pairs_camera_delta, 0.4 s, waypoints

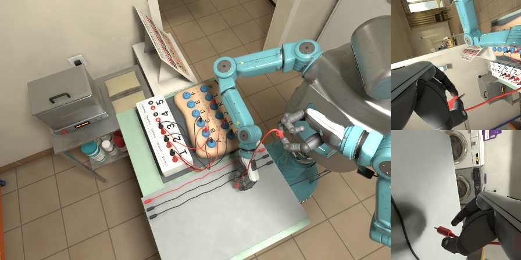R 178 221 963, -47 66 58, 55 74 -39, 16, tips 15 25 124, 16 68 126, 6 43 74. L 193 15 557, -83 30 48, 6 89 -44, 2, tips 18 -34 106, 19 -57 107, 7 -45 63. Base. Camera 1896, -3 -45 -89

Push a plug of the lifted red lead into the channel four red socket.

R: position x=+0 y=+0 z=+1 rotation rx=-1.2 ry=+0.4 rz=-1.3 grip=-1 thumb thumb_x=+0 thumb_y=+0 thumb_z=+0 index index_x=+1 index_y=+0 index_z=+0 middle middle_x=+0 middle_y=+0 middle_z=+0 | L: position x=+0 y=+0 z=+0 rotation rx=+0.1 ry=+0.0 rz=+0.0 grip=-1 thumb thumb_x=+1 thumb_y=-12 thumb_z=-6 index index_x=+3 index_y=+11 index_z=-7 middle middle_x=+0 middle_y=+0 middle_z=+0 | base forward=+0 left=+0 turn_left=+0.0
